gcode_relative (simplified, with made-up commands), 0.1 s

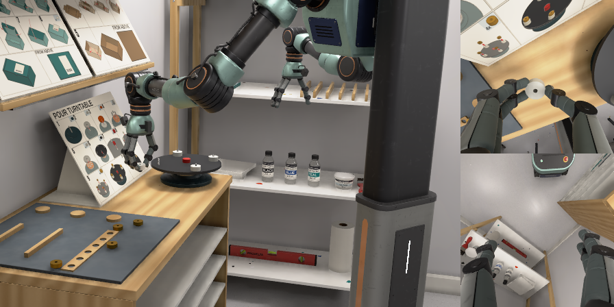R 594 -181 227, 0 0 -100, 0 100 0, 126, tips 0 -75 146, 12 74 147, -12 74 147. L 443 478 110, 0 0 -100, 26 -97 0, 22, tips 0 19 145, 12 -21 146, -12 -21 147. Base. Camera -1183 1177 595, 82 -51 -25, -52 -85 3

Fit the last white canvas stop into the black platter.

T2 G91 G1 X16.9 Y-15.8 Z1.0 A0.0 B0.0 C0.0 S7.7
